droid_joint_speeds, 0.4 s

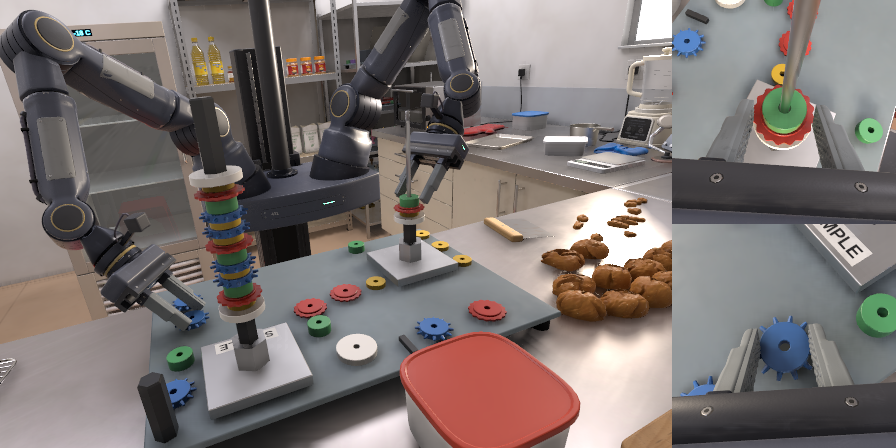R joints 45 42 11 101 36 38 50, 473 -300 861, 35 61 -71, 86 -50 0, 39. L joints 20 28 13 113 35 34 70, 465 127 979, 24 -66 -71, -94 -34 0, 48. Torso joints 549. Base. Camera 1092 -259 1213, -88 32 -36, 37 92 -8

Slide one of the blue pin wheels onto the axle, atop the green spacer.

[-0.26, -0.31, -0.03, 0.09, -0.10, 0.18, 0.27, 0.73, 0.43, -0.13, -0.06, 0.15, -0.04, 0.28, -0.49, 0.54, 0.000, 0.000, 0.000, 0.000]
